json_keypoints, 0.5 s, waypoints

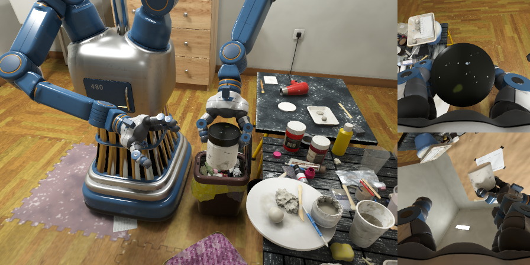R 444 274 327, 39 92 -5, -82 37 43, 103, tips 0 -64 116, 15 62 117, -15 62 117. L 443 446 371, 76 1 -65, 1 -100 0, 69, tips 0 46 116, 16 -46 117, -17 -45 117. Camera 984 480 777, -80 -14 -59, -18 98 1
{"right": {"points": [397.2, 163.8, 332.5, 494.3, 251.6, 299.9, 392.9, 297.1, 353.6], "thumb": [0.0, -63.8, 116.1], "index": [15.3, 62.3, 117.5], "middle": [-15.3, 62.3, 117.5]}, "left": {"points": [351.7, 445.8, 448.5, 443.4, 401.9, 370.9, 443.0, 491.0, 371.0], "thumb": [0.0, 46.1, 115.7], "index": [16.4, -45.8, 117.3], "middle": [-16.6, -45.3, 117.2]}}

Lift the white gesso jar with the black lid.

{"right": {"points": [401.6, 223.8, 340.5, 506.7, 308.5, 338.3, 393.6, 358.6, 341.9], "thumb": [0.0, -64.0, 116.0], "index": [15.3, 62.6, 117.4], "middle": [-15.3, 62.6, 117.4]}, "left": {"points": [382.4, 420.5, 466.9, 467.0, 369.7, 389.1, 478.6, 443.3, 389.3], "thumb": [0.0, 21.4, 108.8], "index": [8.4, -23.8, 112.3], "middle": [-7.6, -24.3, 112.2]}}
